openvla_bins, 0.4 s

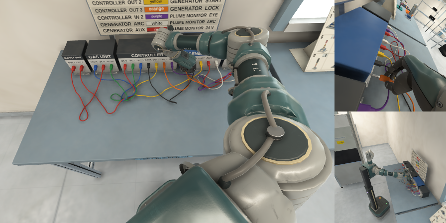R 100 -213 789, 7 37 93, 99 10 -11, 7, tips 13 33 124, 24 55 126, 6 55 125, -10 43 56, -22 42 51. Base. Head -37 60. Camera 1440, 0 -49 -87

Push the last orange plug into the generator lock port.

127 123 131 128 128 128 0 128 128 128 128 128 128 128 128 128 128 128 128 128 128 128 128 128 128 128 128
